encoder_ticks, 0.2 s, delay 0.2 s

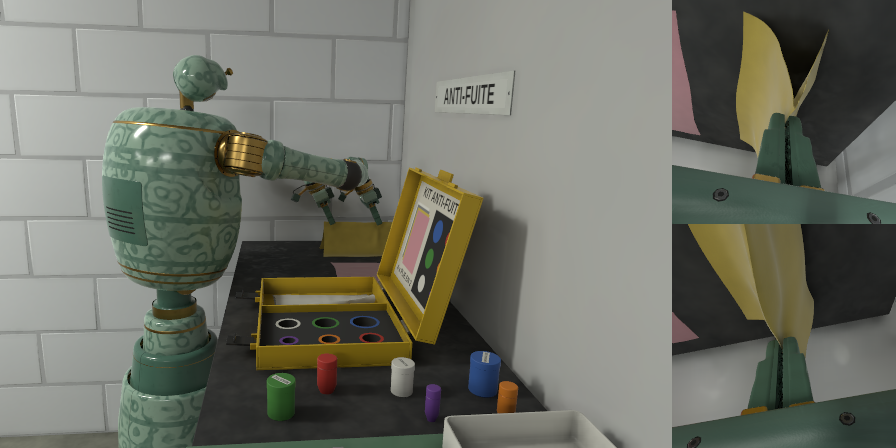R joints 83 27 -78 63 83 -102 113, 666 -288 933, 29 -31 -90, 72 69 -1, 2. L joints 85 -10 -86 60 88 -78 47, 553 -163 934, 29 -31 -91, 73 69 -1, 2. Torso joints 322. Base. Camera -879 -1210 1328, 79 57 -22, 59 -81 2
2995,2360,1161,2760,2994,883,3336,2,3015,1939,1066,2729,3051,1166,2582,2,322,0,0,2048

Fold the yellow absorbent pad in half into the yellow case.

3035,2429,1164,2905,3140,773,3409,1,3090,1953,1050,2847,3163,1036,2759,0,322,0,0,2048
